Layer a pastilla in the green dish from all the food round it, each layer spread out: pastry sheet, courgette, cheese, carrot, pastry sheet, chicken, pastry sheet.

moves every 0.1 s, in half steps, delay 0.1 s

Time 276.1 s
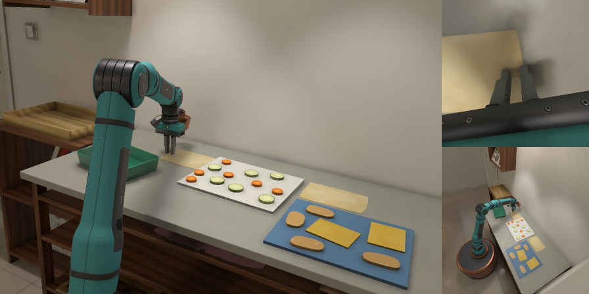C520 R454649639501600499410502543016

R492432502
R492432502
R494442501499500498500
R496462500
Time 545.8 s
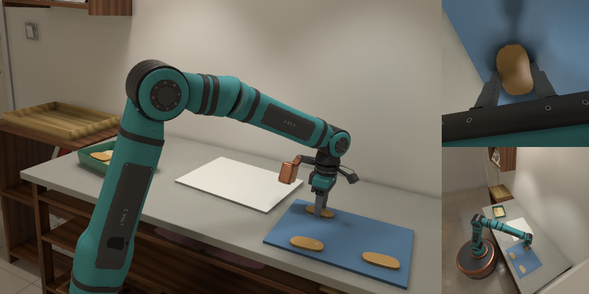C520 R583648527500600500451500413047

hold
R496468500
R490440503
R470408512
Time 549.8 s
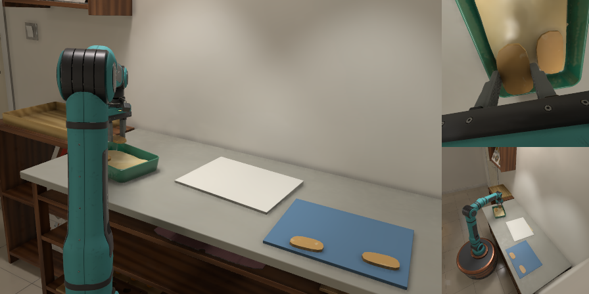C520 R406629612501600500440500420047

hold
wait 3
R503498496
R504498496
hold
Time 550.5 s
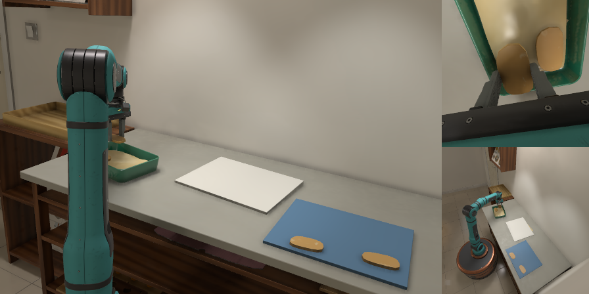C520 R406629612500600500439500420047

hold
hold
R502526499
R502556499
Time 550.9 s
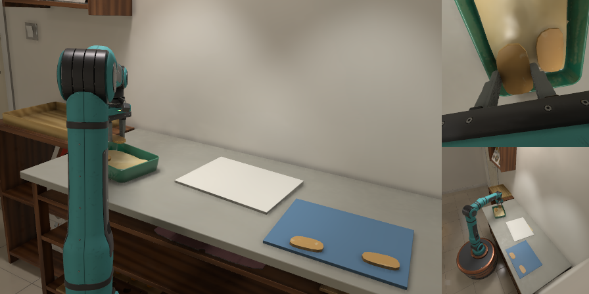C520 R406629612500600500439500420047

R502570499
R502562499
R501540497
R501524497500500500511
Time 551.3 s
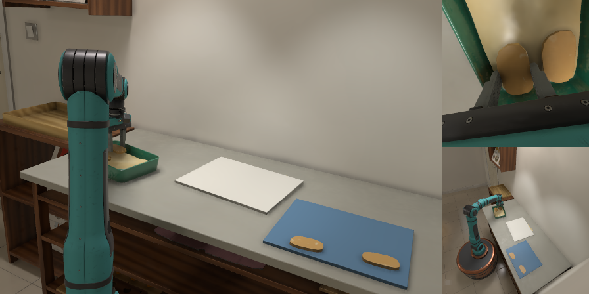C520 R406640612500600500439500420047

R501510497
hold
hold
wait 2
R511474490
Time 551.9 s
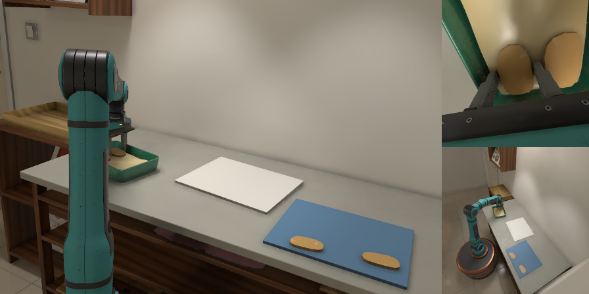C520 R406642612500600500439500420058

R525452479
R555444453500498500500
R582456431500496500503
R601474416500494500500
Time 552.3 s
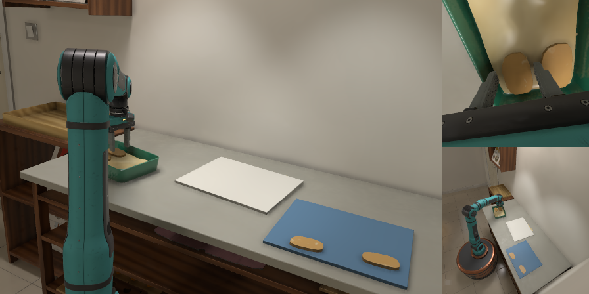C520 R412636608500600500440500420058

R609488410500494500500
R611496409499494498500
R610498407499494498500
R610498407499494498500
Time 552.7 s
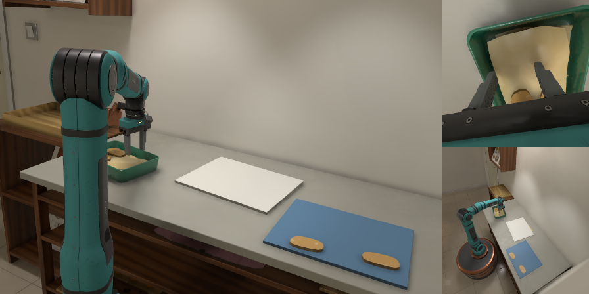C520 R432634591500600500443500418061

R612498407499494498500
R612500407499494498503
R612500407499494498500
R610498407499494498500
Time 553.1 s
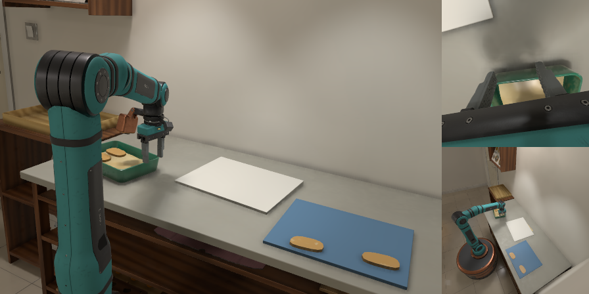C520 R449634577500600500446500416064

R610498407499494498500
R611498409499494498500
R611500409499494498500
R611500409499494498500
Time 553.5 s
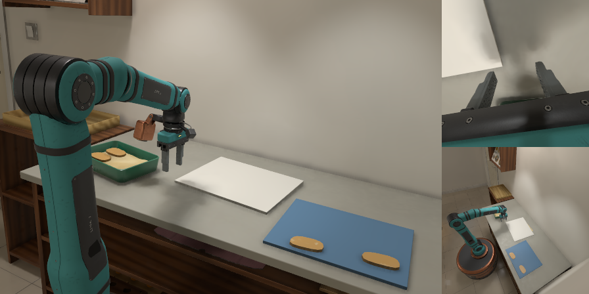C520 R467634562500600501449500414064

R610500407499494498500
R612498407499494498500
R612498407
R612498407497494499500
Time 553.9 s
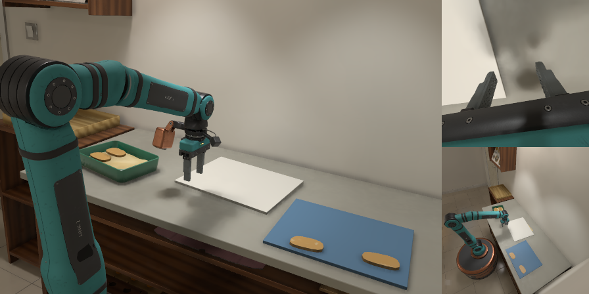C520 R486634547499600501452501412064

R611498409
R611498409498494496500
R611498409498494496500
R612498407498494496500
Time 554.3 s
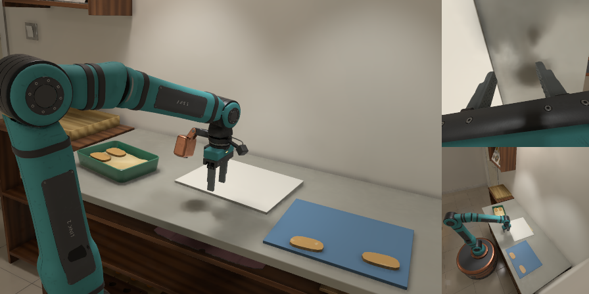C520 R504634531499600501455500411064

R612498407497494499500
R612498407497494499500
R611498409499494498500
R611498409499494498500
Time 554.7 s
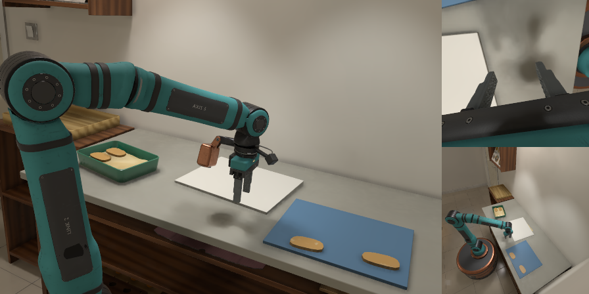C520 R525634514499600501459500409064

R613498408
R612500407496496497500
R612498407496494497500
R610498407
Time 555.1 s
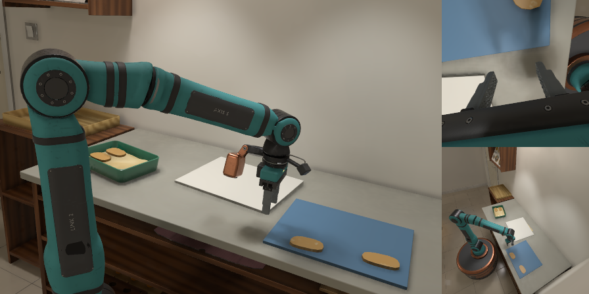C520 R544634498499600501462500408064

R609498410499494498500
R596498419499494498500
R581498433499494498500
R550498457
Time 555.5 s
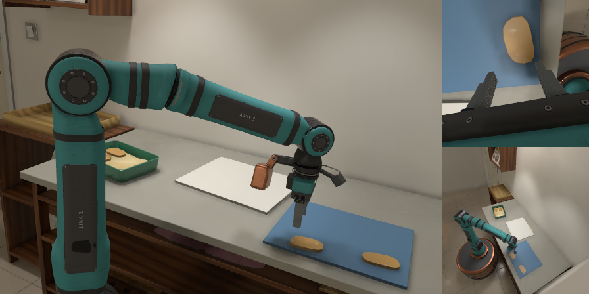C520 R561634484499600501465501406064

R525498479
hold
hold
hold
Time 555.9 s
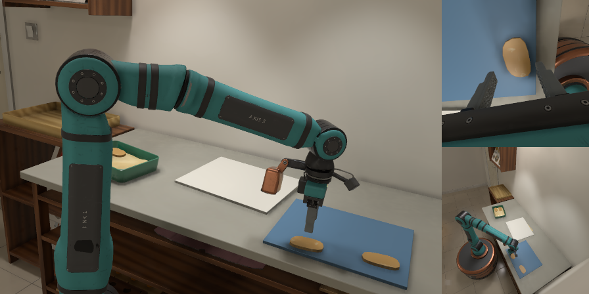C520 R564634482500600500466500406064

hold
hold
R496498500
R494498501
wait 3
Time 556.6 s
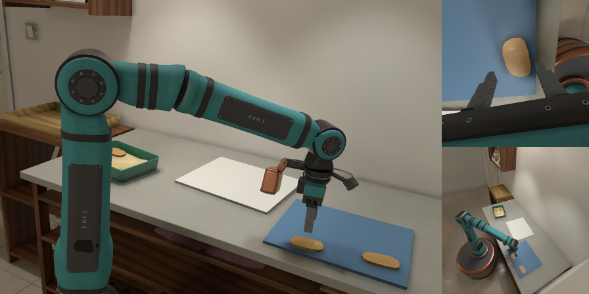C520 R564634482500600500466500406064

R497530495500490500500
R496562493500482500500
R496576493498484501500
R496566496
R496544497
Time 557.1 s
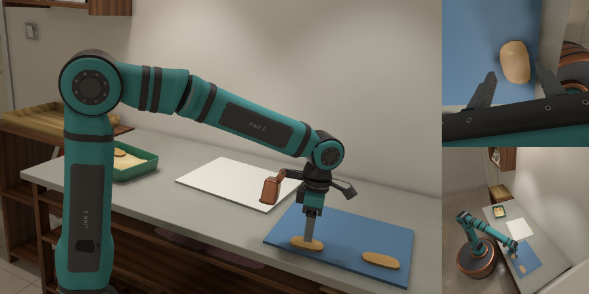C520 R564644481500600500473500404064

R496526497
hold
R497502499
hold
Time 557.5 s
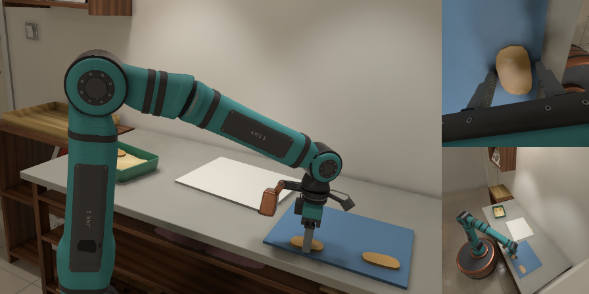C520 R563648481500600499474499404064

R498498501502500499482
hold
hold
R499498498500500500497
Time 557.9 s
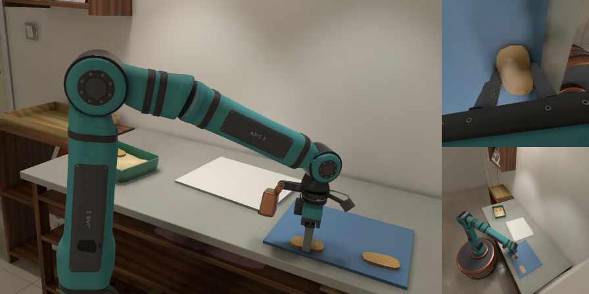C520 R563648481500600500474500404047

hold
hold
R496470500
R491440504
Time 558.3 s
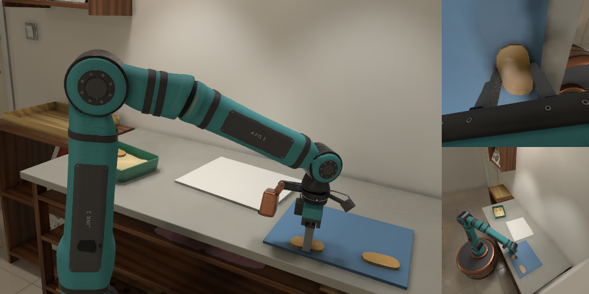C520 R564648481500600500474500404046

R473410518500502500500
R455400536500504500500
R429418555500506500500
R410444571500508500500
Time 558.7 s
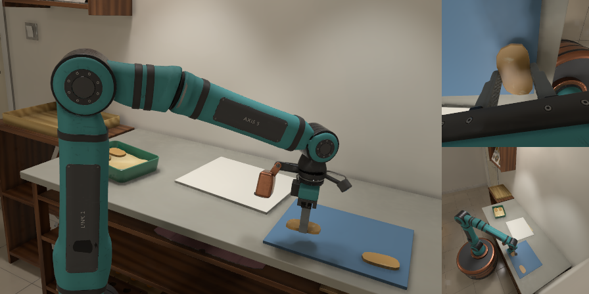C520 R559635485500600500472500404046

R398470582500508500500
R393486586500508500500
R391496587502508499500
R389500586502508499500
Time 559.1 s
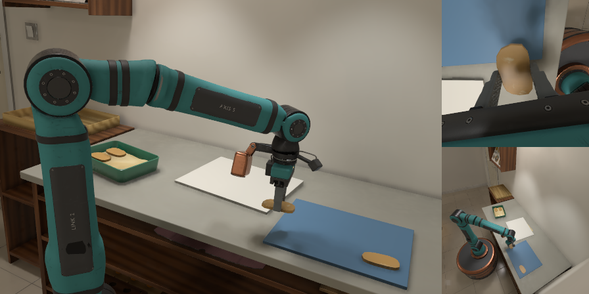C520 R543630499500600499468499405046

R389500586503508501500
R389500586501508502500
R390500588501508502500
R390500588501508502500
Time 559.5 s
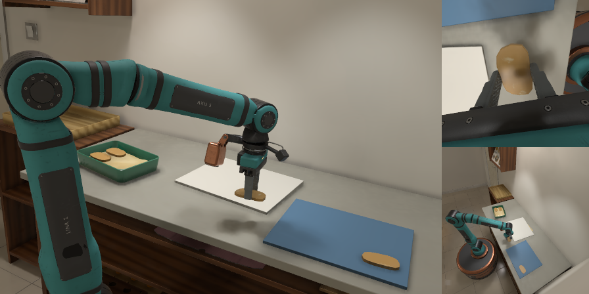C520 R524630514500600499463499407046

R390498588503508501500
R390500588503508501500
R390500588503508501500
R390500588503506501500
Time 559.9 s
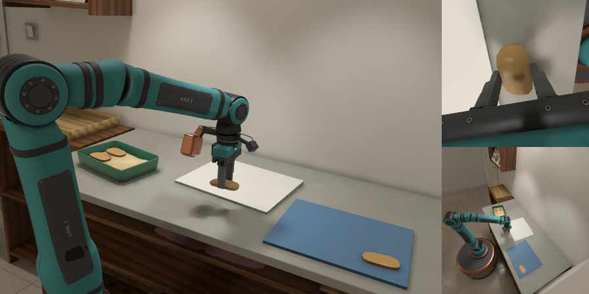C520 R506630529501600499458499409046

R390498588501506502500
R390498588501508502500
R392498589501508502500
R392500589503508501500
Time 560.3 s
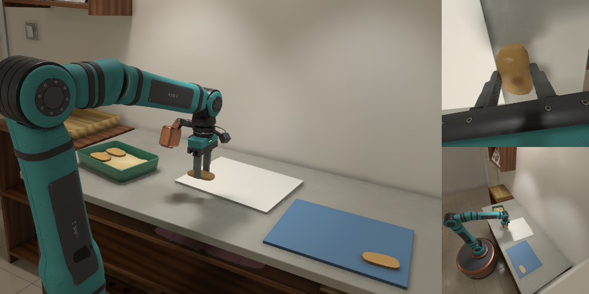C520 R488630544501600499454499411046

R391500587503508501500
R390500588503508501500
R390498588501508502500
R391498590501508502500
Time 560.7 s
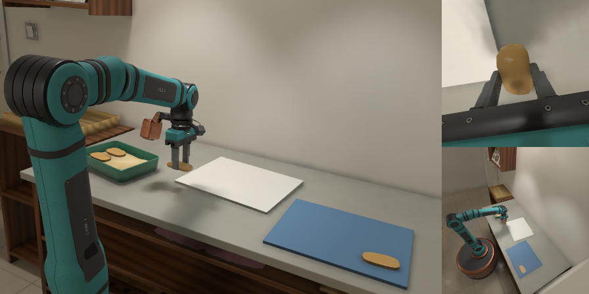C520 R470630559501600499450500413046

R391500590501508502500
R390500588504508503500
R390500588504508503500
R391498587501508502500
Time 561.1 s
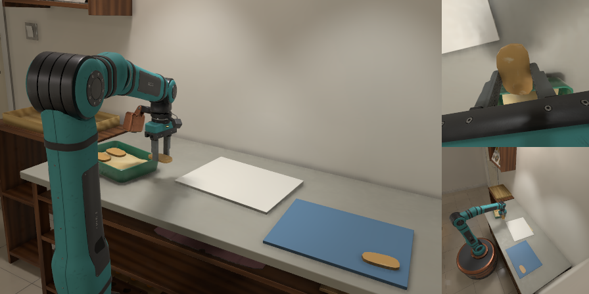C520 R452630575501600499446500416046

R392498589501508502500
R394498588501508502500
R404500577501508502500
R420500564501508502500
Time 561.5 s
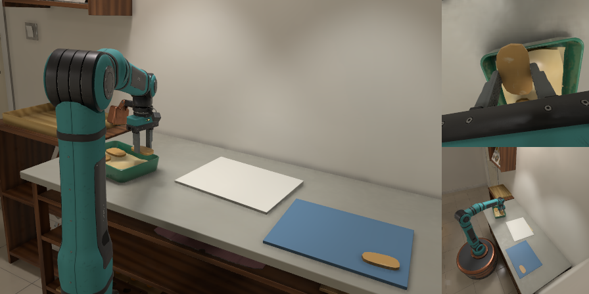C520 R432630592501600499441500419046

R451500540
R476498519
hold
hold
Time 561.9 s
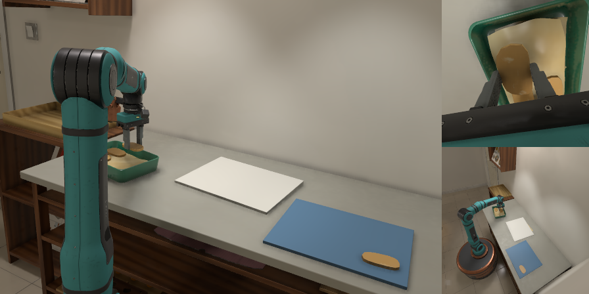C520 R425630597500600499440500420046

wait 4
R503498496
hold
hold
hold
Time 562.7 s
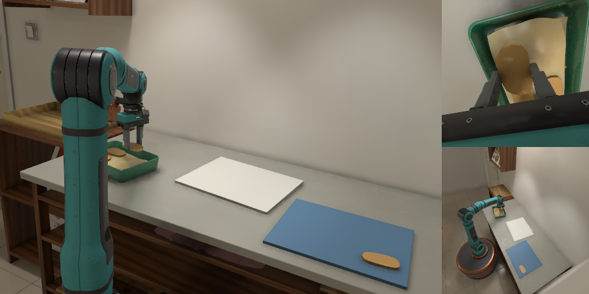C520 R426630597500600500440500420046

R504524500
R505550502
R505562502
R503554501
